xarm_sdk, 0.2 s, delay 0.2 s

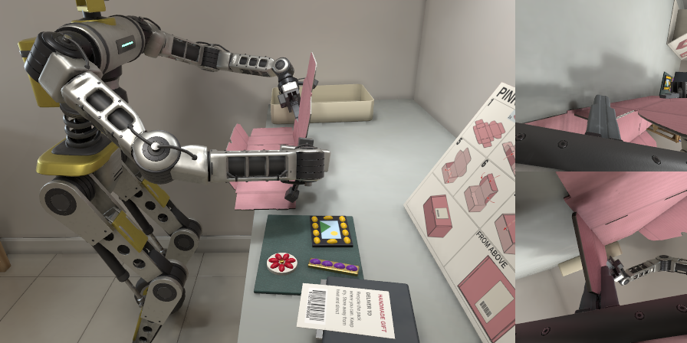R 542 -99 846, -4 95 -30, -99 0 15, 3. L 554 178 830, 24 -67 -70, -10 -73 67, 0. Base. Camera 511 -977 1230, -8 89 -44, 100 6 -6
right.set_servo_cartesian([542.3, -99.0, 845.7, 153.4, 70.1, -115.4])
right.set_gripper_position(19)
left.set_servo_cartesian([553.8, 177.6, 830.4, 136.0, -14.4, 5.4])
left.set_gripper_position(0)
base.move(0.0, 0.0, 0.0)

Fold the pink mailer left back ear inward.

right.set_servo_cartesian([542.2, -99.1, 845.7, 154.5, 70.3, -114.5])
right.set_gripper_position(0)
left.set_servo_cartesian([503.3, 164.1, 838.2, 155.3, -19.1, 3.6])
left.set_gripper_position(1)
base.move(0.1, 0.0, 0.0)
